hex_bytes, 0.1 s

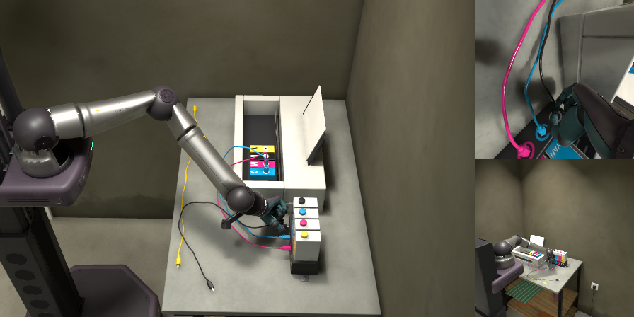R 147 1411 1034, 71 63 -30, 2 41 91, 3, tips 18 34 106, 19 58 108, 7 45 63, -10 43 56, -22 42 51. Base. Camera 1448, 0 73 69, 100 0 0

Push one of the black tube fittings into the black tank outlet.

7FC800805800800800FFF8118607C78157A87C08007F3816800800800800800800800800800
